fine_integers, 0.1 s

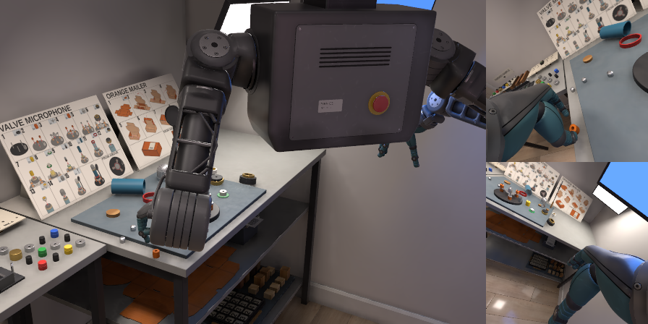R 330 -418 168, 0 0 -100, 86 50 1, 96, tips 15 -12 123, 21 106 124, 4 106 125, -13 107 122. L 227 341 49, -1 -1 -100, -52 -85 1, 20, tips 15 -22 125, 15 -71 126, 6 -43 74, -10 -40 66. Base. Camera -975 498 738, 89 -28 -37, -29 -96 3
32957,-41823,16846,15654,27224,91,9600,1495,-1204,12306,2112,10566,12424,395,10634,12532,-1255,10669,12162,22709,34072,4868,30149,-8518,-100,2037,1526,-2206,12455,1478,-7138,12551,635,-4348,7378,-1010,-4038,6593,0,0,0

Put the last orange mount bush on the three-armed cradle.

32987,-41845,16826,15653,27219,84,9600,1492,-1200,12307,2112,10562,12425,393,10631,12533,-1256,10666,12164,22405,34320,4625,30248,-8319,-83,2028,1512,-2218,12455,1442,-7157,12596,630,-4359,7390,-1013,-4037,6603,1,-3,0
